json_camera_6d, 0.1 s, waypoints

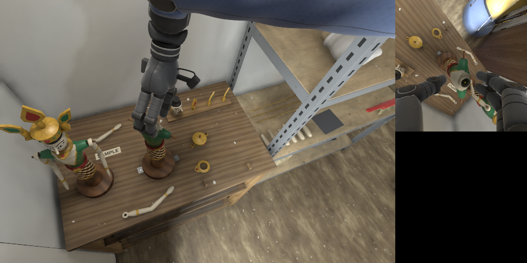R -108 -31 595, -22 73 65, -34 57 -75, 63, tips 0 -44 176, 15 42 178, -15 42 178. Base. Camera 801, 9 -49 -87
{"arm": {"position": [-0.108, -0.031, 0.595], "rotation": [0.915, 0.384, -0.124, -0.340, 0.570, -0.748], "gripper": 0.063, "thumb": [0.000, -0.044, 0.176], "index": [0.015, 0.042, 0.178], "middle": [-0.015, 0.042, 0.178]}, "base": [0.000, 0.000, 0.000]}

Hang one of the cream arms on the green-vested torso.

{"arm": {"position": [-0.092, -0.015, 0.588], "rotation": [0.915, 0.384, -0.123, -0.338, 0.563, -0.754], "gripper": 0.063, "thumb": [0.000, -0.044, 0.176], "index": [0.015, 0.042, 0.178], "middle": [-0.015, 0.042, 0.178]}, "base": [0.000, 0.000, 0.001]}
